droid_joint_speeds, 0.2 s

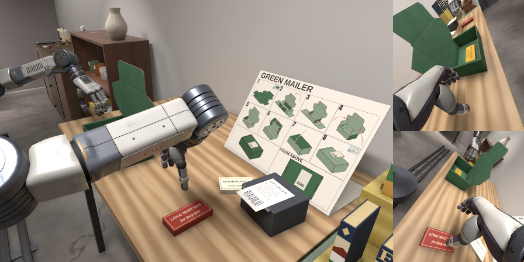R joints 35 61 -23 73 100 -91 -80, 504 -453 919, 0 1 -100, 19 98 1, 83, tips 15 -2 125, 22 96 126, 4 96 125, -13 96 122, -27 97 106. L joints 33 39 -33 103 73 -73 -33, 519 146 889, 2 -7 -100, -36 93 -7, 70, tips 15 -4 125, 21 -89 126, 4 -90 125, -13 -90 122, -27 -89 109. Torso joints 713. Base. Camera 209 -900 1293, 56 70 -44, 78 -63 0

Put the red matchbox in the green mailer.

[0.41, -0.17, -0.17, -0.64, -0.17, -0.48, -0.75, 0.14, 0.000, 0.000, 0.000, 0.000, 0.000, 0.000, 0.000, 0.000, 0.000, 0.000, 0.000, 0.000, 0.000, 0.000, 0.000, 0.00, 0.00, 0.00, 0.00, 0.00, 0.00, 0.00, 0.27, 0.000, 0.000, 0.000, 0.000, 0.000, 0.000, 0.000, 0.000, 0.000, 0.000, 0.000, 0.000, 0.000, 0.000, 0.000, 0.000, 0.000, 0.000, 0.00]
